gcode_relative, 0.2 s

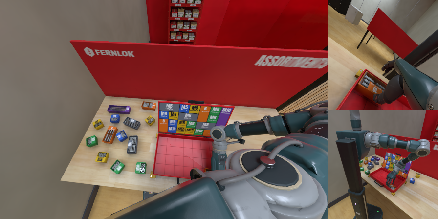R 68 -296 71, -28 12 -95, -87 38 31, 74, tips 15 2 124, 23 91 126, 6 91 126, -10 41 65, -22 40 58. Base. Head -20 55. Camera 118 -31 712, 54 -19 -82, -34 -94 0

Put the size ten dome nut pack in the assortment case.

G91 G1 X23.8 Y17.9 Z8.3 A-0.5 B-2.0 C3.6 S73.0
M100 (little) 0.0 -0.1 1.0
